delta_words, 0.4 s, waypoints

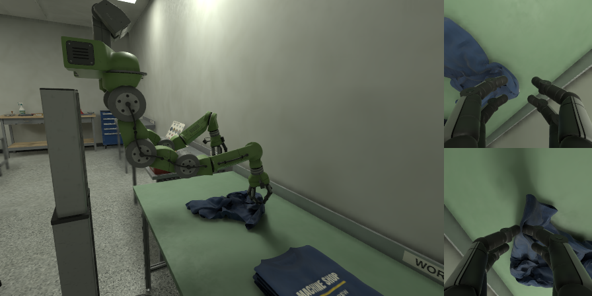R 204 475 1021, 24 96 13, -96 25 -8, 0, tips 19 -3 143, 18 13 146, -18 32 146, -18 -24 146. L 8 372 1366, 29 96 5, 38 -16 91, 39, tips 18 30 147, 18 -25 147, -18 -25 147, -18 26 147. Base. Camera 1435, 1 22 98, 100 -3 0

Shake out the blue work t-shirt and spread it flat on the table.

R right 0t500505498i500485493m500500500r500500500 L right 9 down 17 near 22 tipnear 4 ccw 16 close 6t500496500i500502500m500502500r500498500
